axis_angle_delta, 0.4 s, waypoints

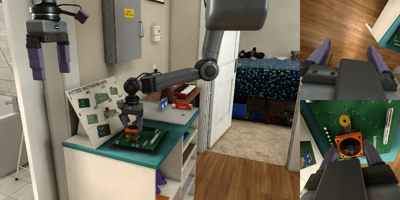R 412 -93 860, 0 0 -100, -100 10 0, 67. L 451 419 1219, 0 0 -100, 0 -100 0, 94. Base. Camera 65 946 1321, 23 -93 -28, -97 -24 0

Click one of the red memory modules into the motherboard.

right position: 0.0 -0.1 0.8; rotation: -0.67 0.66 -0.35 0.1; gripper: 6.5
left position: 0.0 0.0 0.0
base: 0.0 0.0 0.0
